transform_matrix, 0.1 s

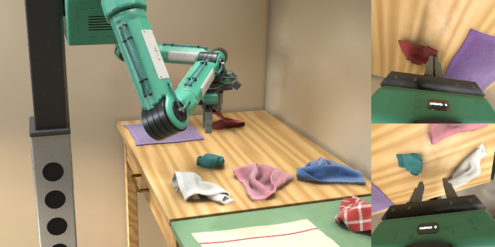R 372 -139 309, -2 -1 -100, -17 -99 2, 50. L 560 309 240, 1 -1 -100, -99 -17 -1, 2. Base. Camera -136 -1748 846, 25 92 -30, 97 -26 0
right matrix: 0.985 -0.168 -0.023 0.372 -0.169 -0.986 -0.014 -0.139 -0.020 0.018 -1.000 0.309; gripper: 0.050
left matrix: 0.167 -0.986 0.014 0.560 -0.986 -0.167 -0.008 0.309 0.010 -0.013 -1.000 0.240; gripper: 0.002
base: 0.000 0.000 0.000

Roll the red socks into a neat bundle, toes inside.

right matrix: 0.985 -0.168 -0.023 0.372 -0.169 -0.986 -0.014 -0.139 -0.020 0.017 -1.000 0.309
left matrix: 0.184 -0.982 0.033 0.574 -0.983 -0.185 -0.012 0.302 0.018 -0.030 -0.999 0.265; gripper: 0.003
